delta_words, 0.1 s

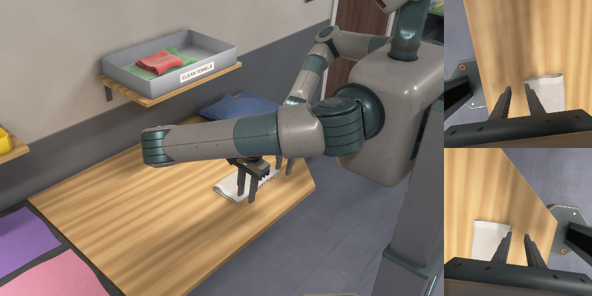R 226 965 1295, -6 100 5, 73 8 -68, 34. L 82 965 1142, -5 100 5, -73 -7 68, 37. Base. Camera 1015, 0 56 83, 100 0 0

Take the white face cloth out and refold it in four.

R left 1 up 6 away 3 ccw 4 open 4 L left 2 up 4 B500500500
